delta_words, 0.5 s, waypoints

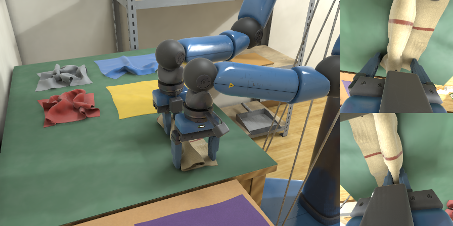R 0 495 761, 1 100 1, -94 2 -34, 19. L 54 496 626, -3 100 -1, 94 3 33, 86. Base. Camera 1312, -1 50 86, 100 2 0

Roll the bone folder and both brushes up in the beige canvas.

R down 1 tipaway 0 close 6 L right 11 down 2 away 5 tipaway 0 close 4 B500500500
